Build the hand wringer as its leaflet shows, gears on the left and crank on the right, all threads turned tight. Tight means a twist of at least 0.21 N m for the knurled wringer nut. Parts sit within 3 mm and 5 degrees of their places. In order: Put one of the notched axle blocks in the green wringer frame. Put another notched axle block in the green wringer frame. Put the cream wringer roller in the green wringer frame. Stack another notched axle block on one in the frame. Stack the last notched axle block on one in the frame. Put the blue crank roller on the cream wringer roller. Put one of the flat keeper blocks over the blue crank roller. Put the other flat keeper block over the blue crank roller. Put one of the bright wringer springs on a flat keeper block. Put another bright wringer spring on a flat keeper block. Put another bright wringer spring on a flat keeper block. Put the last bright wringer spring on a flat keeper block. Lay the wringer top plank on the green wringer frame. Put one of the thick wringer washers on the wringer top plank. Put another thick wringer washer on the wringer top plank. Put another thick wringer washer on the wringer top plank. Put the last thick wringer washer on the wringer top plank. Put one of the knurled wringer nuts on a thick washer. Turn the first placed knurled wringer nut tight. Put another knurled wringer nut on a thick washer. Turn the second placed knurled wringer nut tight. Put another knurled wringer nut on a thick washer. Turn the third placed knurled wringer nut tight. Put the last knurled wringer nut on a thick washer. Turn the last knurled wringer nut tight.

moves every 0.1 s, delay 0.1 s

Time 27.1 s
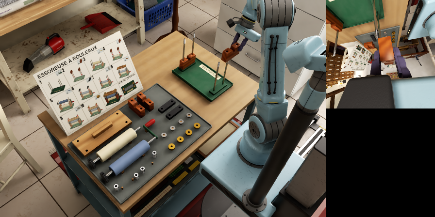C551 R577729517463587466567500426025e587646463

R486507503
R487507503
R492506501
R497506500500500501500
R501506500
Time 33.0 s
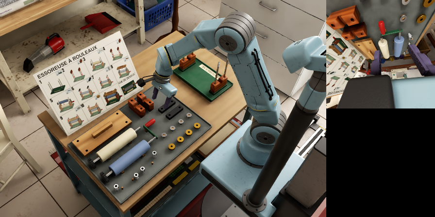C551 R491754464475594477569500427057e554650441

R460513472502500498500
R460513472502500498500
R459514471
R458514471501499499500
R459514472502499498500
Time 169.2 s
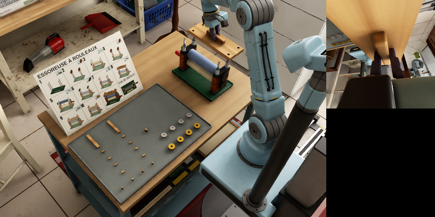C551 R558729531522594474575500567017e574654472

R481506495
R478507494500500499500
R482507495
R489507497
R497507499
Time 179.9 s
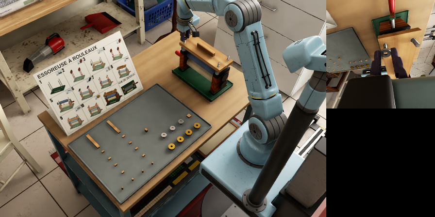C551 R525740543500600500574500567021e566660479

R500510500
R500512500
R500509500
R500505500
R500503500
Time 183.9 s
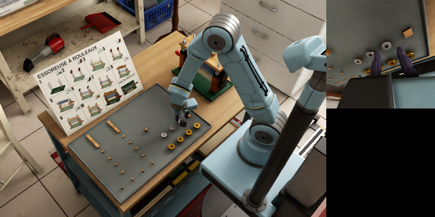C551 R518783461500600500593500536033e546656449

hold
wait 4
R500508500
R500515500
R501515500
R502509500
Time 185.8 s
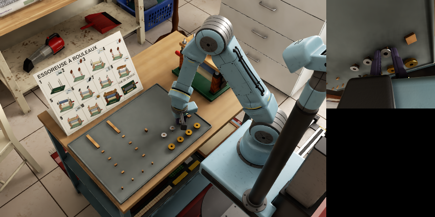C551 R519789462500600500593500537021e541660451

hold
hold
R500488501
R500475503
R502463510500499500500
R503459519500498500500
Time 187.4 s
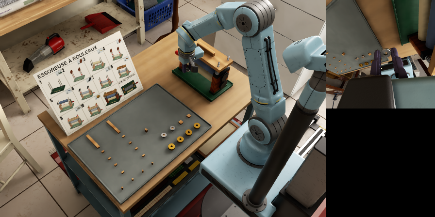C551 R526750506500600499586500552021e570648459

R508477547501495500500
R508478546500495500500
R507479546500495500500
R507479546500495500500
R507479547500495500500
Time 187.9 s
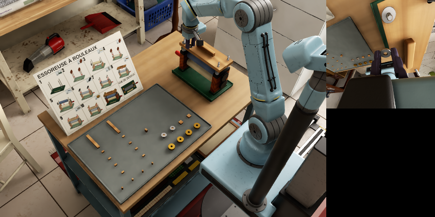C551 R530738532500600500580500560021e572652469

R507482546500495500500
R507489543501495500500
R506499536501496500500
R503507524
R502512513500499500500
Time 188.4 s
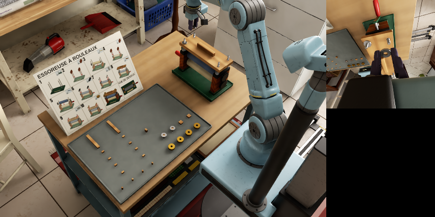C551 R534732554500600500575500567021e571661483

R501510504
R500506501
R499503500
hold
hold
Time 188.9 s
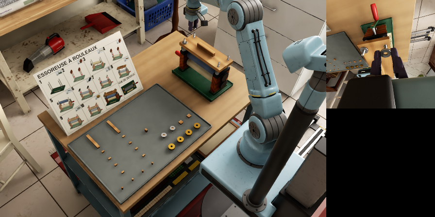C551 R534736556500600500574500567021e570664486

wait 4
R505506494
R508512489
R506511493
R501508501
R500507502
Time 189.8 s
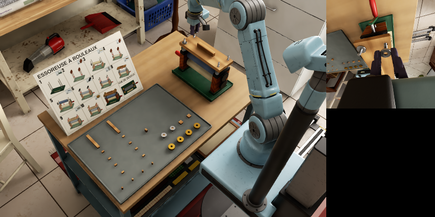C551 R536739553500600500574500567021e572663484

R500507500
R500509499
R500511500
R500510500
R500506500
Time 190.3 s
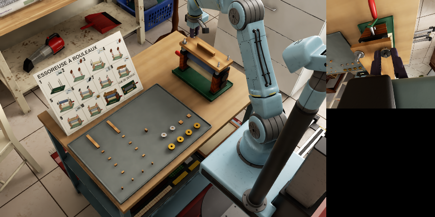C551 R536744554500600500574500567021e571664486

R500503500
hold
hold
R500501500500500500512
hold
hold
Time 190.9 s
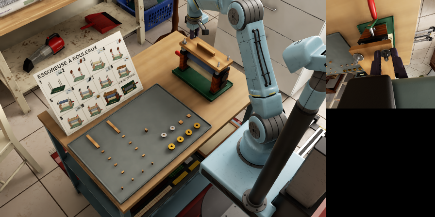C551 R536746554500600500574500567022e571664486

hold
R500501499
R499500498
R498493498
R498481499
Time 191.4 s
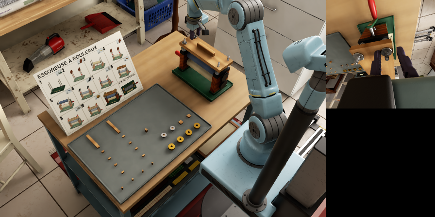C551 R536745553500600500574500567033e571664486

R499471495
R497465489500501501500
R494469480500502500500
R492482471500503500500
R490497462500504500500
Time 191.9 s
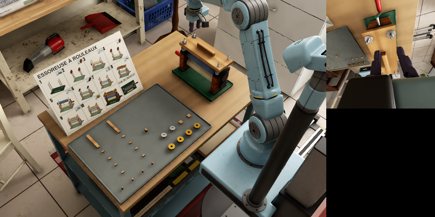C551 R534731547500600500576500565033e572659479

R489510456500505500500
R488518453499505500500
R488522454499504500500
R487523454500504500500
R487523454500505500500
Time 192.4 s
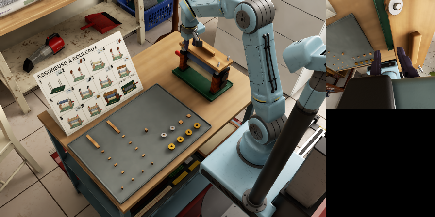C551 R528738523500600500581500559033e572651465

R488522454500505500500
R488523454500505500500
R488523454500505500500
R488523453499505500500
R488523453499504500500
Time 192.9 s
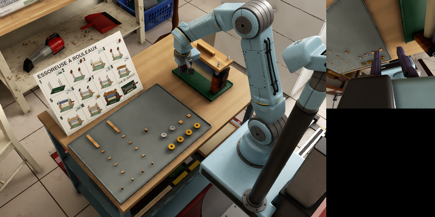C551 R521751498500600500586500551033e569648456

R487523454500505500500
R488522455500505500500
R488523453500505500500
R488524455500504500500
R488526456500504500500
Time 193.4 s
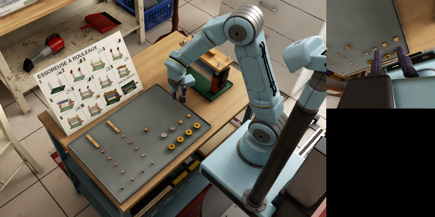C551 R514763472500600500590500543033e561648449

R489528459499504500500
R490532463499504500500
R493531474500503500500
R496526484
R499516494500501500500
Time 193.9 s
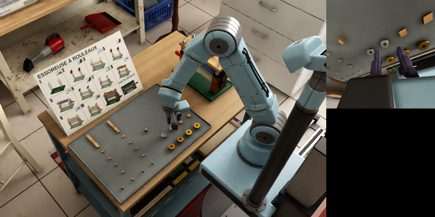C551 R509780453500600500593500537033e545655443

R500509498
R500504499
hold
hold
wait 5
R500508500
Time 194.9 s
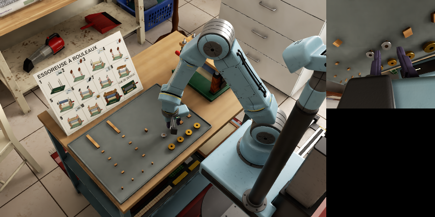C551 R509783452500600500593500536033e541657443

R500515500
R500514500
R501509501
R502506501
R502503501
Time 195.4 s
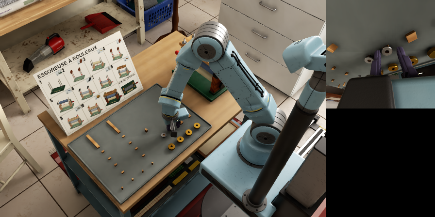C551 R509789453500600500593500536033e537661445

R501501500
hold
hold
R500500500500500500467
hold
hold
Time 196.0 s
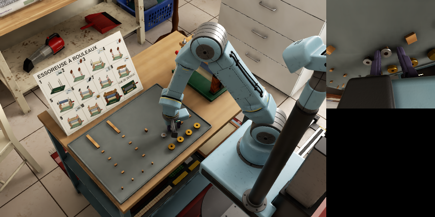C551 R509789453500600500593500536033e536661445

hold
hold
hold
hold
hold
R502488503500499500500
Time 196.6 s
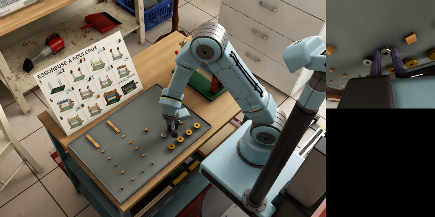C551 R510789453500600500593500536021e536661445

R506475507500498500500e525483504
R515467516500497500500
R522466525500496500500
R527465530500494500500
R529467531500494500500
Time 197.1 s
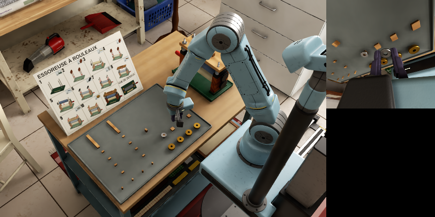C551 R515777459500600500592500540021e551653447

R529469532500494500500
R529470532500494499500
R529470533500494499500
R528470533500493500500
R528470532500493500500
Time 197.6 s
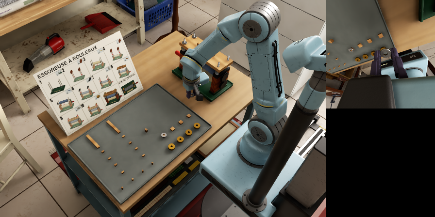C551 R531759477500600500586500551021e573644448

R529470532500494500500
R529470533500494500500
R529471533500494500500
R529472533500493499500
R528475531500493499500
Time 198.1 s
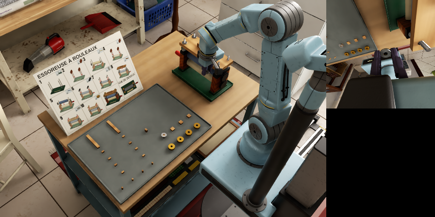C551 R547742495500600500580501561021e586641443

R522485525500495500500
R515495517501497500500
R508501509
R502504503
hold
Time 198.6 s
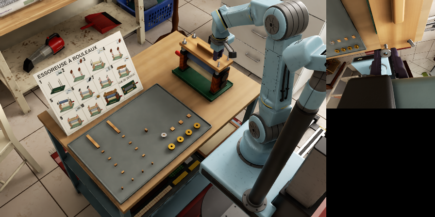C551 R558735506500600500574500567021e588641444

hold
R500500500
hold
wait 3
R505506495
R508511490
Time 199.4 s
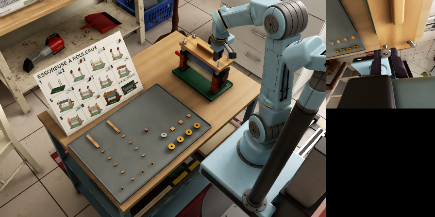C551 R558737506500600500574500567021e588641445

R506510493
R501507500
R500506502
R500507500
R500509499
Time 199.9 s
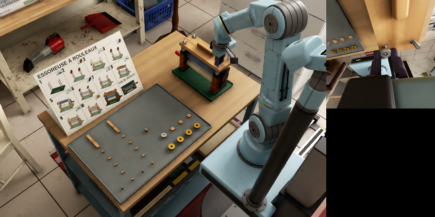C551 R560741504500600500574500567021e588641445

R500511500
R500509500
R500506500
hold
hold
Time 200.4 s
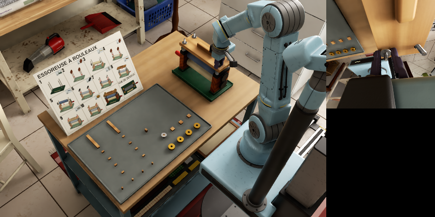C551 R560746504500600500574500567021e587642448

hold
R500501500500500500512
hold
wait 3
R499500499
R498493498
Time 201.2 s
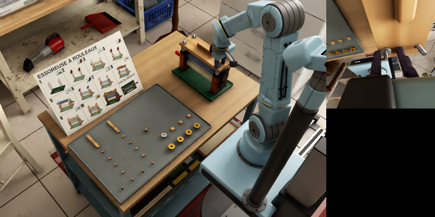C551 R560746504500600500574500567033e587642448

R498482498
R496475496
R492475491500501500500
R484485484499503500500
R477499477499504500500
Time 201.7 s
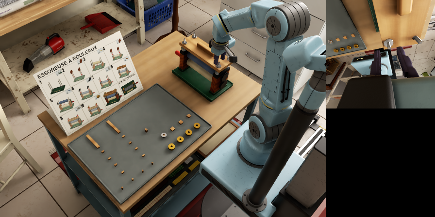C551 R558736502500600501575499566033e589640441

R471512472500505500500
R469521468500505500500
R468527468500505500500
R468529469500506500500
R469529469500506500500
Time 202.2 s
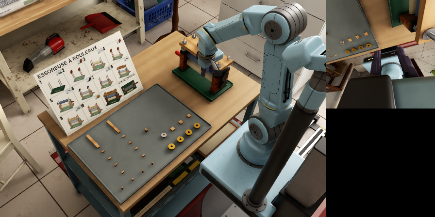C551 R542743487500600500580499559033e585640440

R469528469500505501500
R469528469500505501500
R469528469499506500500
R469529468499506500500
R469529469500505500500
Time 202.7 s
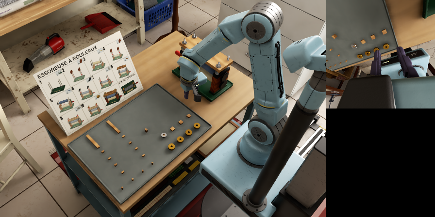C551 R525759470500600500586500551033e571644446

R470528469500505500500
R469528469500506500500
R470528470500506501500
R470528470500505501500
R474523474500504500500
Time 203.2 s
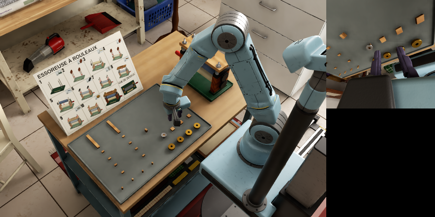C551 R509775453500600500591500541033e549653445

R482516482500503500500
R489510489
R494505494500501500500
R497502497
hold
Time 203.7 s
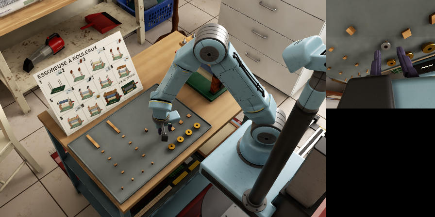C551 R499783444500600500593500537033e537660440

hold
hold
hold
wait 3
R500507500
R501514500
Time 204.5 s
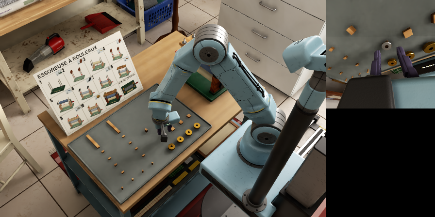C551 R499783444500600500593500536033e537660440

R501514500
R501510500
R501506500
R501503500
hold
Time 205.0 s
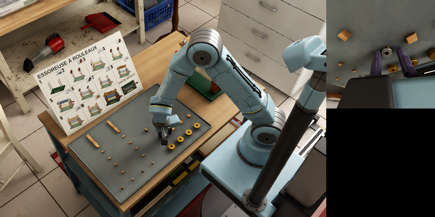C551 R500789444500600500593500536033e532663440

hold
R500500501500500500467
hold
R500500500
hold
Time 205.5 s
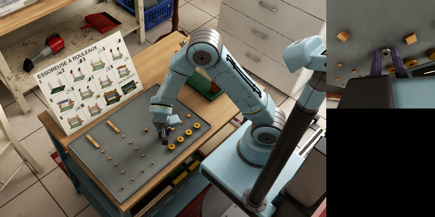C551 R500789444500600500593500536022e532663440

hold
hold
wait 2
R500489500
R500478500
R500466500e527480501
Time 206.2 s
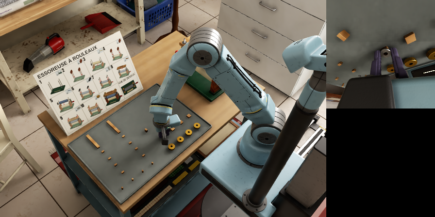C551 R500788444500600500593500537021e534662440

R499459500
R500455500
R501455499
R500456500
R500457500
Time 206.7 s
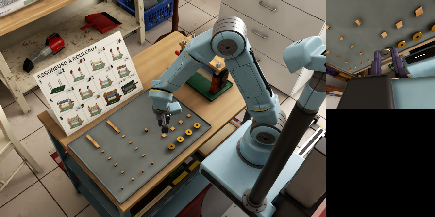C551 R500766444500600500593500536021e551651438

R500465500
R500475500
R499487500
hold
R500501500
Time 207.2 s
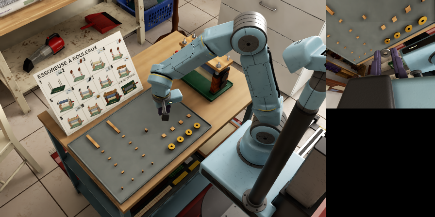C551 R500749444500600500593500536021e562645435

hold
hold
hold
R500498500
R500491500e500491501
R500483500e500482501
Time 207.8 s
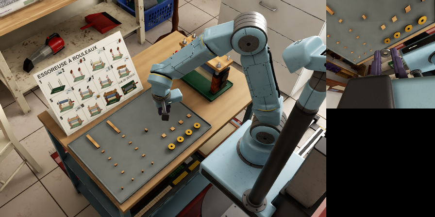C551 R500748444501600500593499536021e562645435

R500478500e501478500
R500476500e502478499
R500477500e502478499
R500483500e498480501
R500492500e497487502
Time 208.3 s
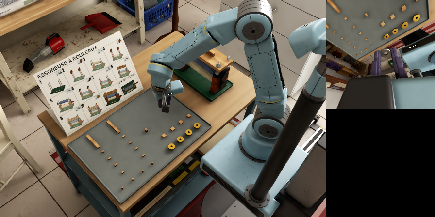C551 R500736444500600500593500536021e562634435

Re499496501
R500500500
hold
hold
hold
B500496500
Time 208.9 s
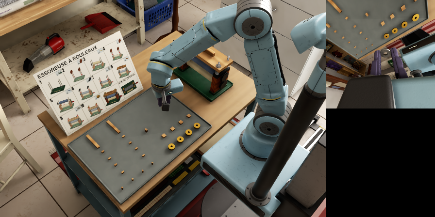C551 R500735444500600500593500536021e562631435

B500486500
B500475500
B500464500
B500455500
B500447500
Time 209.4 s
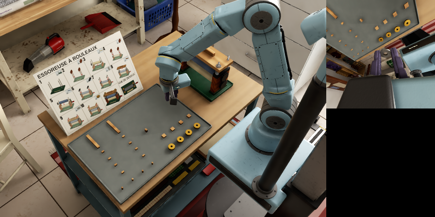C551 R508735452501600500593499536021e568631442

B500442499
B500439499
B500437500
B500438500
B500440500
